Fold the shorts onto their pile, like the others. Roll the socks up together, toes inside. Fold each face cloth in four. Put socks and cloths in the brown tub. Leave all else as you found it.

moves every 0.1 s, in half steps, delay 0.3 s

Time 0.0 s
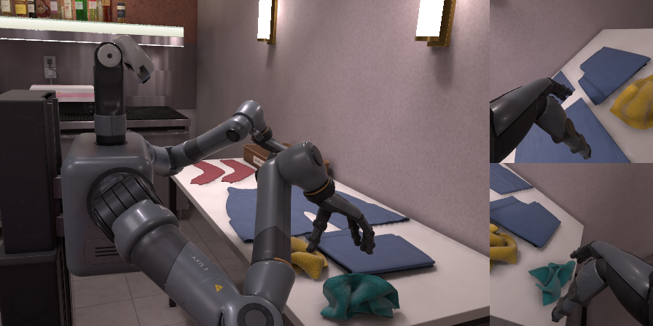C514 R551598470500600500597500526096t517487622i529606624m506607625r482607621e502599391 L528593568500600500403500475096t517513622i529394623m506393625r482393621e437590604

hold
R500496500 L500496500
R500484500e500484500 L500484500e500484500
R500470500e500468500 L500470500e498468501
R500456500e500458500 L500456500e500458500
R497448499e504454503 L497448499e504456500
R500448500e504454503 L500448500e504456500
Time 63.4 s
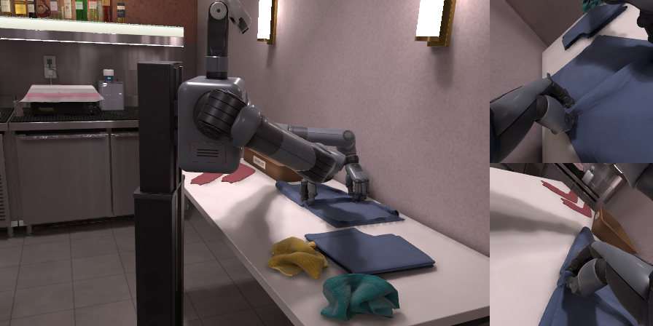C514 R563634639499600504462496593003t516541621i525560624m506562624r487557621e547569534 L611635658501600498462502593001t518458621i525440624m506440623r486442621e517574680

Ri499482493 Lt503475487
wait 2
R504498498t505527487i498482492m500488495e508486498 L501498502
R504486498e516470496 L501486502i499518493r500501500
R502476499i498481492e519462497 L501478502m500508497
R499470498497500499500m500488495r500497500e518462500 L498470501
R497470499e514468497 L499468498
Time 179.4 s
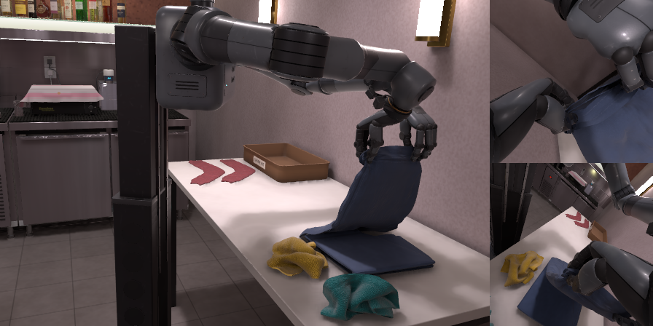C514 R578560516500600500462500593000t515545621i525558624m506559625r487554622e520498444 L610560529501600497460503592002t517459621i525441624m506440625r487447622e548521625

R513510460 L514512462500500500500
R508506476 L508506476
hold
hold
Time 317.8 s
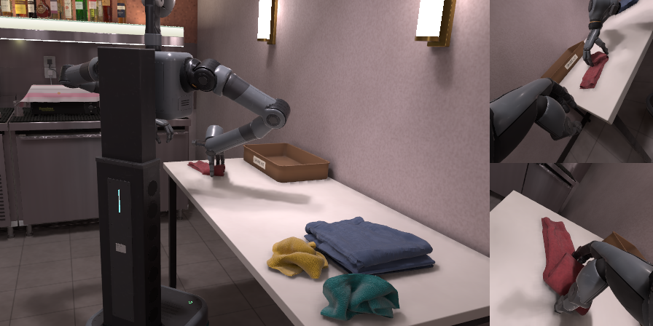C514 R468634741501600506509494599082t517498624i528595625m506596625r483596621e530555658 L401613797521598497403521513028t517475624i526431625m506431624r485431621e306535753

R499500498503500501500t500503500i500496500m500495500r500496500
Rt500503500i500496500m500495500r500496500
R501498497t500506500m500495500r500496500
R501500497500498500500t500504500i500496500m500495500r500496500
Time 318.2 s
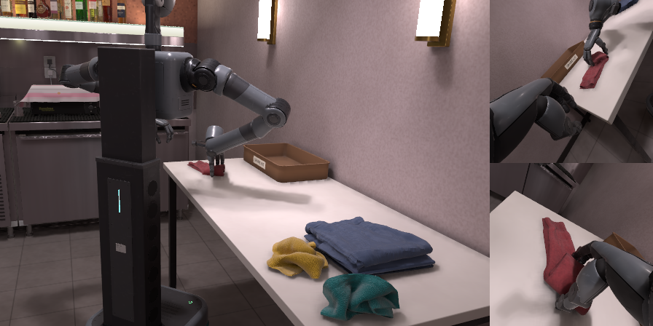C514 R468634741501600507508493599074t517501624i528592625m506592625r484590621e530554659 L401613797521598497403521513028t517475624i526431625m506431624r485431621e306535753

R499500498t500505500i500496500m500495500r500495500
R498500496502498499500t500503500i500496500m500495500r500495500
R498500496503498501500t500505500i500496500m500495500r500495500
R500500496503498501500t500503500i500496500m500495500r500495500
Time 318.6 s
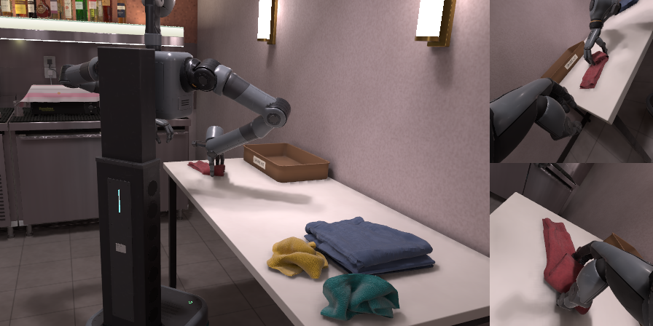C514 R468634740501600508507492599065t517506624i527587625m506586625r484586621e530554658 L401613796521598497403521513028t517475624i526431625m506431624r485431621e306535753

R500500496502498499500t500505500i500496500m500495500r500495500
R500500496502498499500t500508500i500496500m500495500r500495500
R500500496503498501500t500505500i500495500m500495500r500495500
R500500496503498501500t500504500i500495500m500495500r500495500
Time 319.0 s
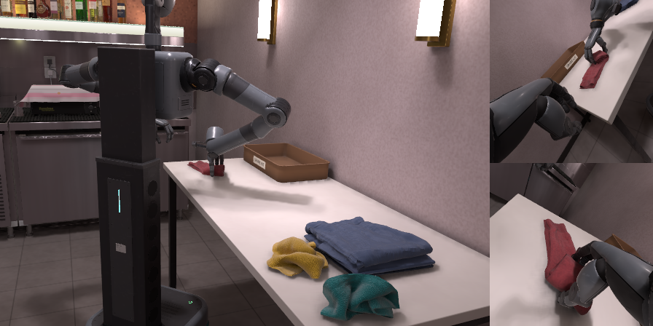C514 R468634740500600510506490599056t517509624i527583625m506581625r484581621e530553657 L401613796521598497403521513028t517475624i526431625m506431624r485431621e306535753

R500502496502498499500t500504500i500495500
R498502496502498499500i500495500
Rt500501500i500499500
Rt500507499i500496499m500497499r501494500
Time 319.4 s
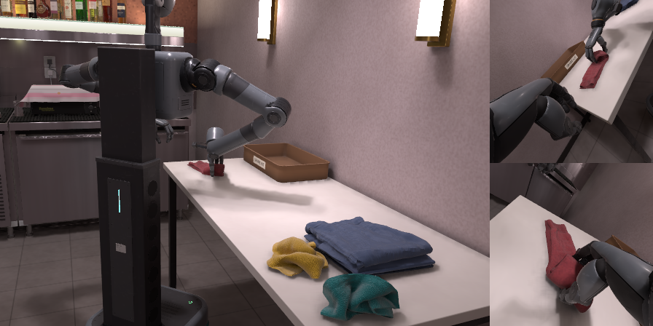C514 R468634739500599511504489599044t517516624i526577625m506574625r485574621e530553656 L401613797521598497403521513028t517475624i526431625m506431624r485431621e306535753

Rt501513498i499493499m500495499
Rt501516497i499491499m500494499
R500500500t501511498m500495499r500496500
Rt500504500m500496500r500496500
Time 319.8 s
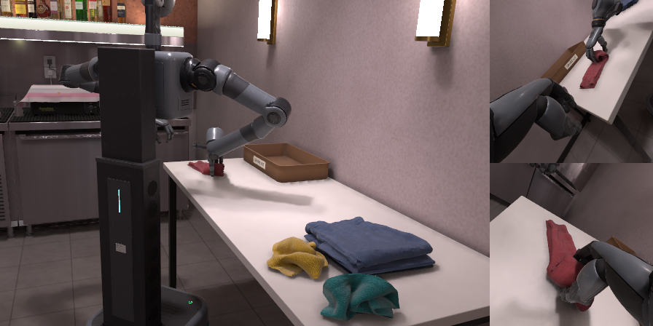C514 R468634738501599512503488599037t517519624i526574625m506572624r485571621e530553655 L401613796521598497403521513028t517475624i526431625m506431624r485431621e306535753

Rt500499501m500497500r500495500
Rt500497501r500496500
Rm500498500r500496500
Rt500498500
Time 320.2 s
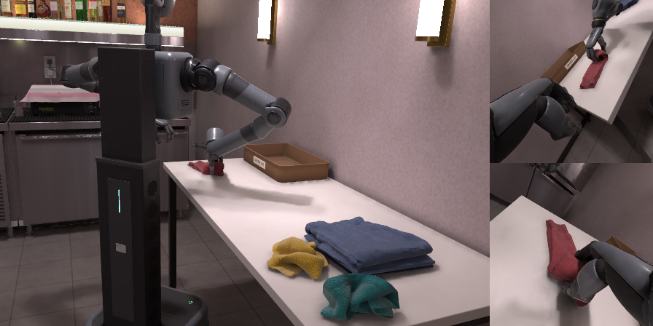C514 R468634738501599512503488599019t517531622i525566624m506566624r486565621e530553655 L401613796521598497403521513028t517475624i526431625m506431624r485431621e306535753

hold
Rt500499501
Rt500499501i500500501m500500501
R500500504t500497501i500503501m500503501r500503500
R499498507m500504501r499506500
R499498507t500492500i501508500m500511500r499509499
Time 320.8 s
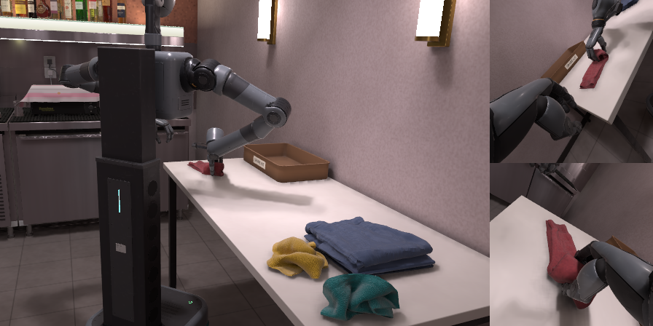C514 R468634738501599512503488599022t517527623i525566624m506564624r486561621e530553655 L401613797521598497403521513028t517475624i526431625m506431624r485431621e306535753

R498498505t500499500i500501500m500503500r499506500
R500498504t500495500i500505500m500506500r499509500
R502496504t499500500i500501500m500501500r500504500
R501494502507500501500t500494500i501507500m500507500r499508500
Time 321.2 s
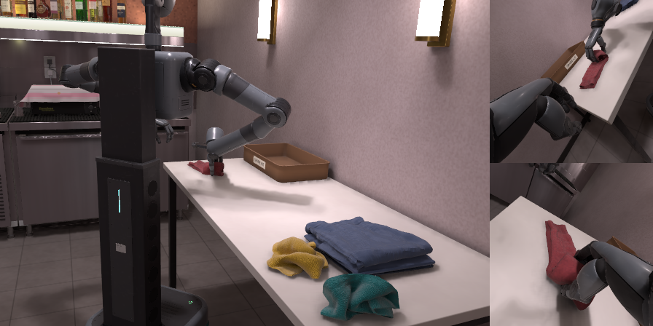C514 R467634739500599512503488599033t517522624i526571625m506571625r486567621e530553656 L401613797521598497403521513028t517475624i526431625m506431624r485431621e306535753

R499494498515500499500t500492500i501508500m500508500r499509500
R499494494518500500500
R499492494520500499500t500500499i500499500m500500499r500500499
R500492496518500500500t500499500i500501500m500501500r500501500
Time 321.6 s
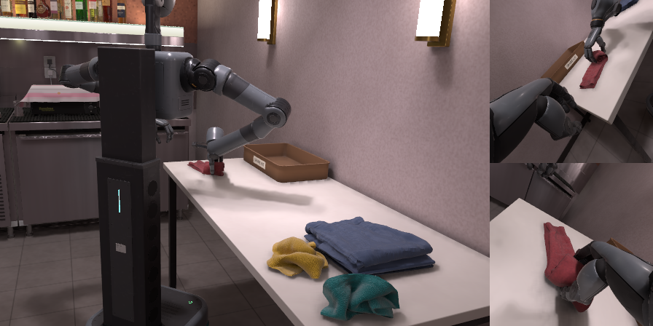C514 R468633740500599514503486599038t517520624i526574625m506574625r485573621e530553656 L401613797521598497403521513028t517475624i526431625m506431624r485431621e306535753

R500496496515500499500t500502500i500498500m500498500r500497500
R500500496511500499500t500505500i500498500r501494500
Rt500511499i500495500m500497500
R499502498503500501500t501515498i499493499m500497499
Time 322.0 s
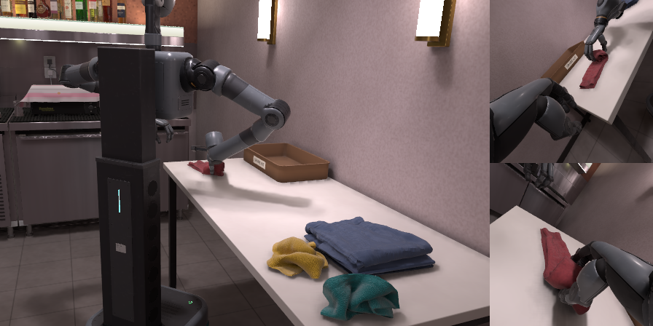C514 R468631739501596529503471596048t517515624i526579625m506579624r485579621e529554650 L401613796521598497403521513028t517475624i526431625m506431624r485431621e306535753

R499500498504500500500t501516497i499491499m500495499r500497500
R501500497504500500500t501513497i499492498m500494499r500496500
R501500497504500500500t500509498i499493499m500494500r500496500
R500502496504500500500t500506499i500495499m500495500r500495500
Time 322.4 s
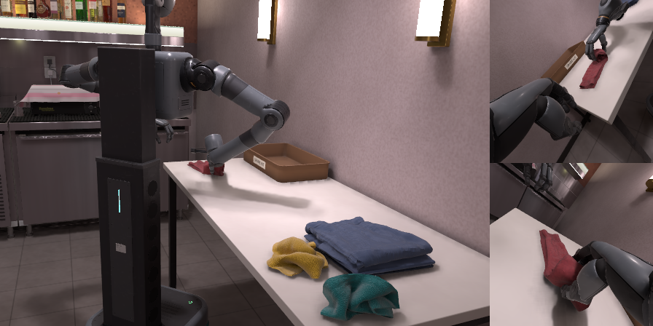C514 R467631739501595533503467595036t517523623i526574625m506577625r485573621e528555648 L401613796521598497403521513028t517475624i526431625m506431624r485431621e306535753

R498500496504500500500t500505499i500496499m500495499r500496500
R499500498504500500500t500505499i500496499r500496500
R500500500504500500500t500505499i500496500m500496500r500497500
R500500500504500500500r500497500
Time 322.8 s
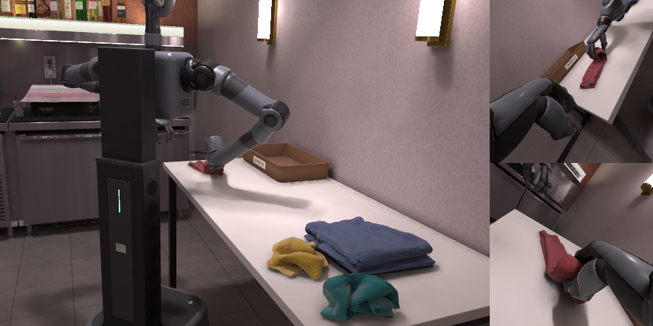C514 R468631738501593536503464593016t518536621i525566623m506570624r485569621e527555647 L401613796521598497403521513028t517475624i526431625m506431624r485431621e306535753

Rt501505499i500496500m500497500
Rt501506499i500494499m500496499r500497500
Rr500497500
Rt501507498m500496499
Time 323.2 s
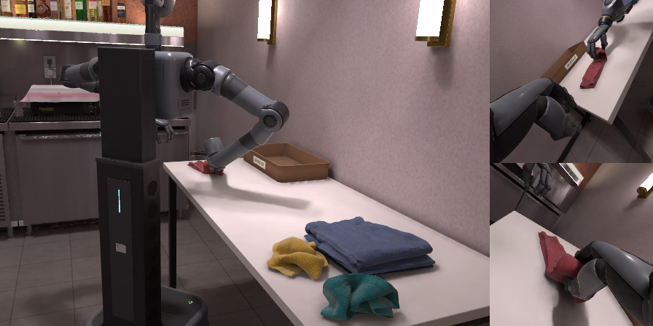C514 R467631738501592539503461592011t517538621i525564624m506566624r486564621e527555647 L401613797521598497403521513028t517475624i526431625m506431624r485431621e306535753

Ri500494499r500497500
hold
Rm500496499
Rt501508498i499493498
Rr500499500
hold
Rt501509497i499493498m500496499r500499500
Rr500499500
hold
Ri499492498r500499500
Rm500496499
R501496502494500501500r500499500
R502492504482496500500t501510497m500495499e513482518
R503488505472494498500r500499500
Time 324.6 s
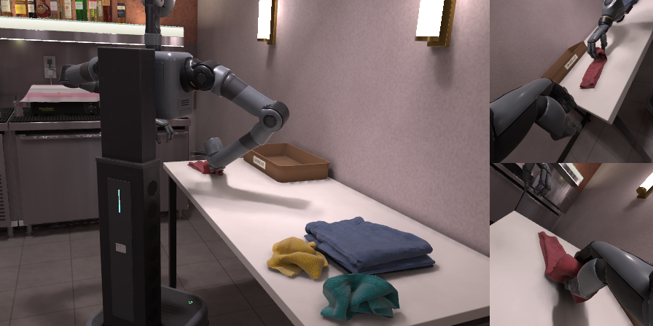C514 R467631738501592539503461592008t518538622i525563624m506563624r486559621e527555647 L401613797521598497403521513028t517475624i526431625m506431624r485431621e306535753

R503486505468494498500
R500486504466494499500i499492497r500498500
R500488504466494499500t501511496m500495498
R500490504467494501500
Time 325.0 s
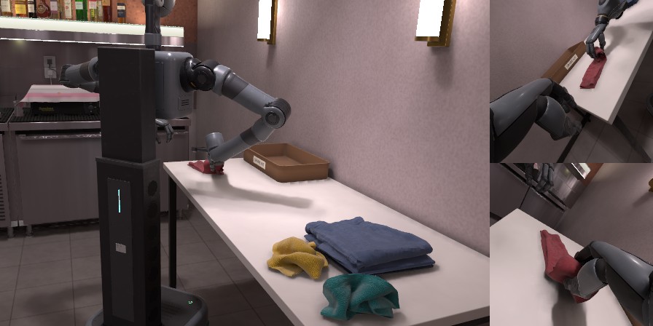C514 R468630739501596528501472596008t518538622i525562625m506563625r486559621e529552650 L401613796521598497403521513028t517475624i526431625m506431624r485431621e306535753

R500492504469494500500
R501492506468494498500
R500492504467492497500
R498494505467492497500
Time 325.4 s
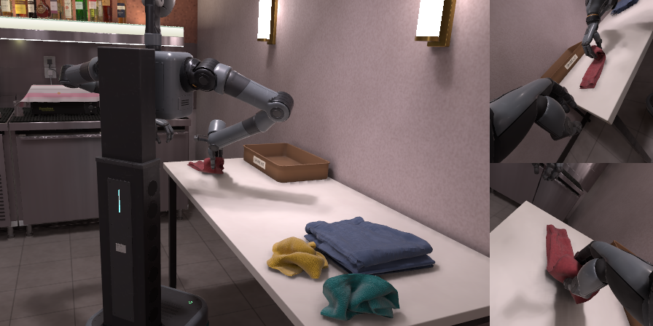C514 R468628739500600503496497600008t518537622i525561624m506562624r487557621e533547658 L401613796521598497403521513028t517475624i526431625m506431624r485431621e306535753

R497494508469490496500e502482566
R498494510469490496500
R498496510468490494500
R497496513468490494500
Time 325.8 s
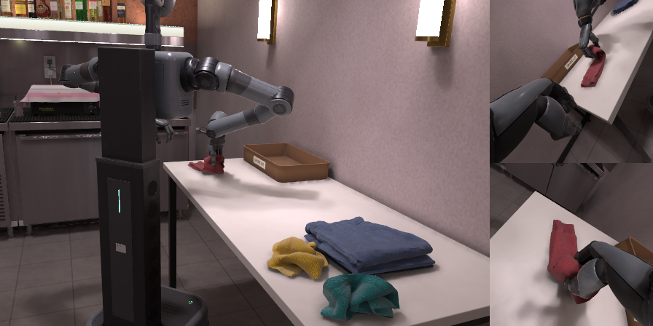C514 R468626739503598480491520597008t518537622i525561624m506562624r487557621e534543670 L401613797521598497403521513028t517475624i526431625m506431624r485431621e306535753

R496496513469490496500
R495498512469490496500
R495498512470490493500
R494498514470490493500
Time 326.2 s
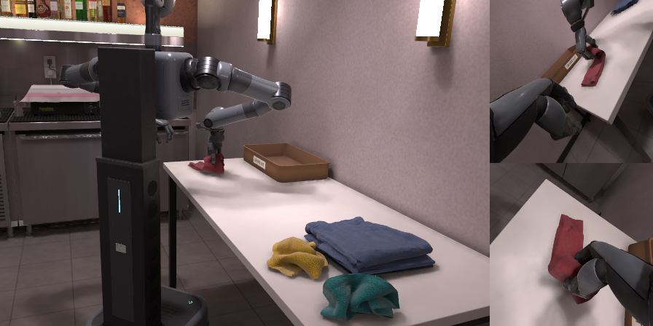C514 R468625741509590458485543589008t518537623i525561624m506561624r487557621e533541684 L401613797521598497403521513028t517475624i526431625m506431624r485431621e306535753

R494500514470490493500
R494502514470490493500
R493504513471490492500
R494504514472490489500
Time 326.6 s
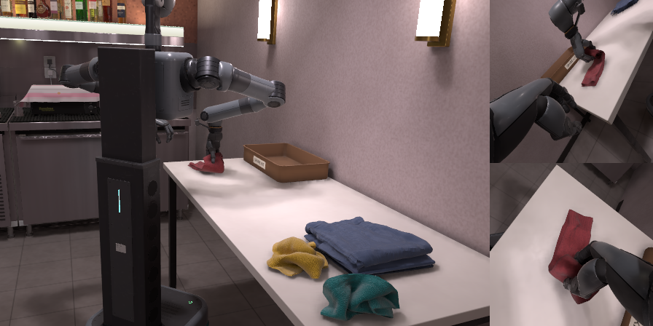C514 R467624743517578439481563575008t518537623i525561624m506561624r487557621e528540698 L401613797521598497403521513028t517475624i526431625m506431624r485431621e306535753

R492506515471490488500
R492506515471488488500
R491508513470488490500e442508554
R491508513472490489500
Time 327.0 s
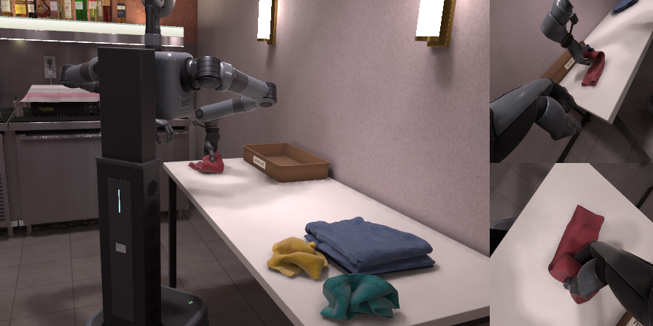C514 R466625746527561425481579558008t518537623i525561624m506561624r487557621e520542710 L401613797521598497403521513028t517475624i526431625m506431624r485431621e306535753

R492508511474490488500
R493508508483490493500
R493510508495490498500
R494512505501492502500
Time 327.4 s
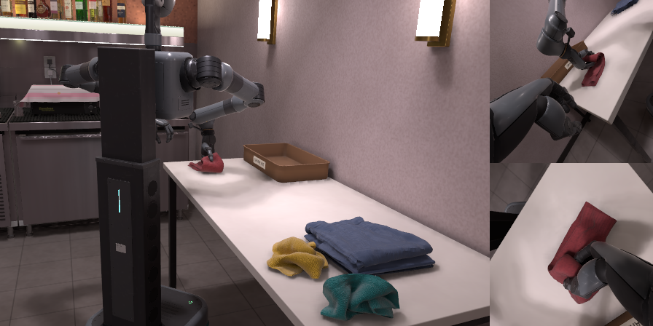C514 R464625748536543417484590540008t518537623i525561624m506561624r487557621e508545721 L401613797521598497403521513028t517475624i526431625m506431624r485431621e306535753

R496512504504494503500
R496510502504494503500
R498506501503498501500
hold
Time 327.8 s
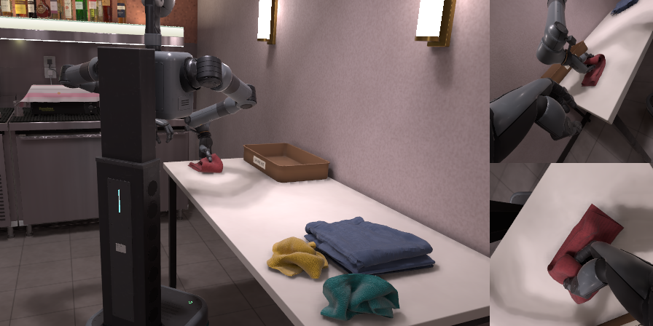C514 R463627750544533417485594529008t518537623i525561624m506561624r487557621e501547725 L401613797521598497403521513028t517475624i526431625m506431624r485431621e306535753

hold
hold
hold
hold
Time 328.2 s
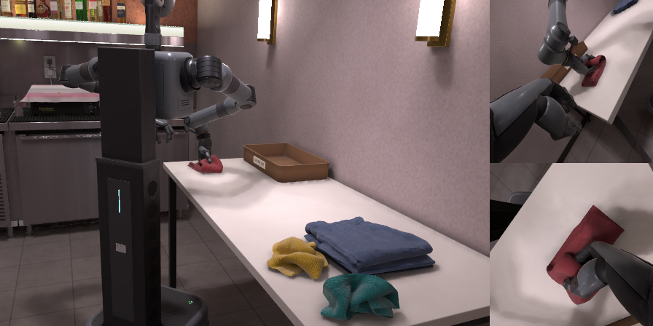C514 R462629751545535418483594531008t518536623i525561624m506560623r487557621e501547725 L401613796521598497403521513028t517475624i526431625m506431624r485431621e306535753

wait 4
R499500503510500506500
R499498503521500512500
R499496503525500514500t500508497i500495499m500499500r500502500
R498496501526500516500t499500499i500500501m500502500r500505500
R498498501529500517500t499494501i500503501m500503501r499507500
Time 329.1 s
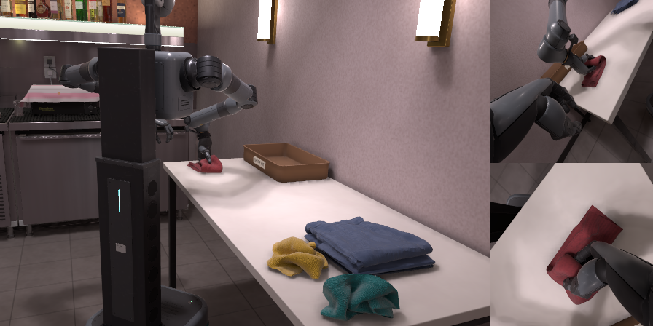C514 R462629751544541420480591536008t518536623i525561624m506560624r487557621e502547724 L401614797521598497403521513028t517475624i526431625m506431624r485431621e306535753

R498498501529500517500t499493501i500503500m500503500
R498498501529500517500t499493501i500503500m500503501r500504500
R501500502531500518500t499495501i500502500m500502500
R500502500531502518500t500498500m500501500
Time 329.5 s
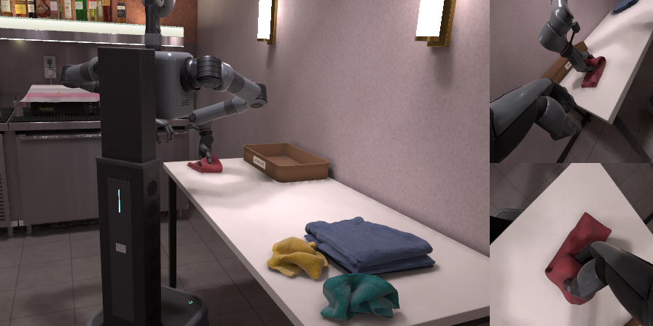C514 R462629752539562431470579554014t517533623i525563625m506563624r486562621e512545718 L401613797521598497403521513028t517475624i526431625m506431624r485431621e306535753

R500502500531502518500r500501500
R500502500531500518500t500501500
R498502501529500517500t500499500i500502500m500502500r500503500
R498502501526500516500
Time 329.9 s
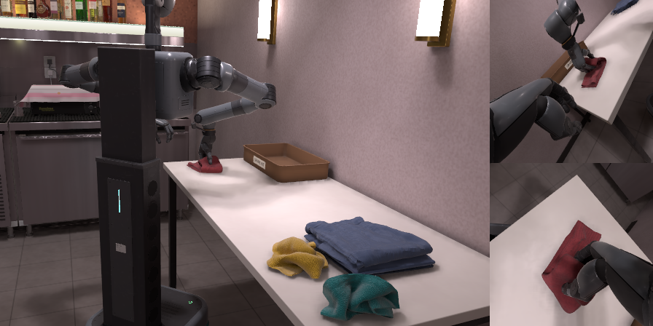C514 R461630753529580448461560570022t516527624i525565625m506565625r486565621e521544708 L401613797521598497403521513028t517475624i526431625m506431624r485431621e306535753

R499502503524500512500t500498500i500502500m500502500
R497502504521500512500t500496500i500504500m500504500r500504500e512504467
R496504504520500512500t500498500i500502500m500502500r500502500
R496502504519500511500t500495500i501505500m500506500r500505500
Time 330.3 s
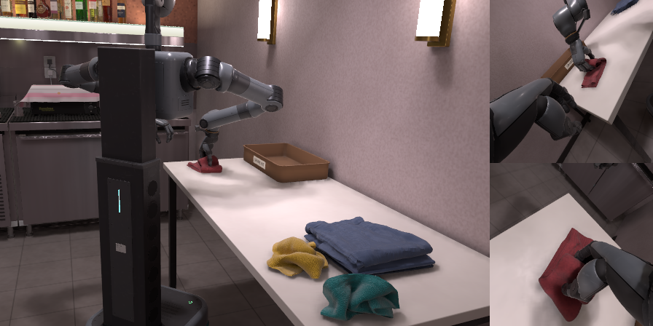C514 R461630754518592466455538581024t516526624i525567625m506567625r486568621e527545697 L401613796521598497403521513028t517475624i526431625m506431624r485431621e306535753

R498502505518500509500t500499500i500501500m500502500r500501500
R498502505513500507500t500494500i501506500m500506500r499506500
R500502504507500505500t501499500i500501500m500501500r500501500
R498500505506500504500t501493500i501506500m500506500r499506500
